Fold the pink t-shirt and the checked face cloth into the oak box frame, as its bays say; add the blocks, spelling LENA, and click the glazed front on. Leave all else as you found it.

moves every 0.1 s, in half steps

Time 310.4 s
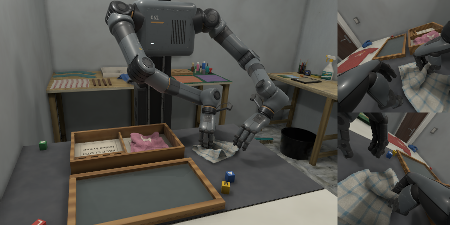C521 R556630500505600496470498405000t517535623i524551625m506552624r487548621e480550504 L586618487478596516567503574050t517487623i527420625m506420625r484420621e611548580

R498496501497496487500m500491496
R496494501496496484500
R496492501496496482500i499483493m500491496
R496492501497496481500t503527489m500491496
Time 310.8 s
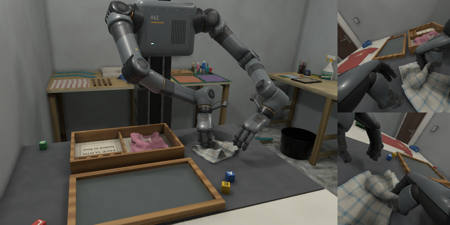C521 R555628500517598494473499404000t517534623i524550625m506551624r487548621e475551502 L586618487478596516567503574050t517487623i527420625m506420625r484420621e611548580

R495494503497496479500
R495494503497496479500t503528489i499483492m500491496
R496496501497496481500t503529489e467512500
R498496499496498484500
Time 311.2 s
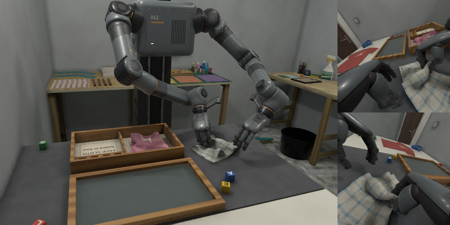C521 R555627500531595492475500403000t517534623i524550625m506551625r487548621e468552500 L586618487478596516567503574050t517487623i527420625m506420625r484420621e611548580

R498498499497498487500e475514508 L500500500
R499498502498498491500t503528488m500490495
hold
R498500499501500498500
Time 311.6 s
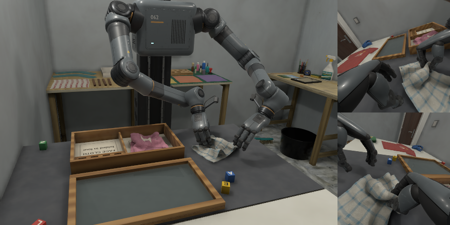C521 R555627500536593491476500403000t517534624i524551625m506551625r487548621e465553501 L586618487478596516567503574050t517487623i527420625m506420625r484420621e611548580

hold
R500500500
hold
Lt500503500i500497500m500497500r500497500
L493500502498500499500t500509500i501492500m500491500r499492500
